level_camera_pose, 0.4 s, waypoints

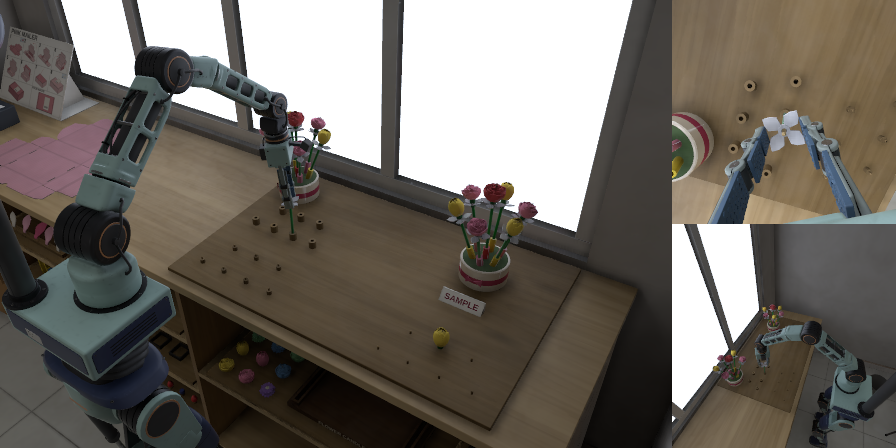R -161 990 1466, 10 100 -1, -4 0 -100, 44. Base. Camera 1152, -2 60 80, 100 3 0
R460747617510600499496500400044 B500500500

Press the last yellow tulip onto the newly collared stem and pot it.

R460747617510600499496500400059
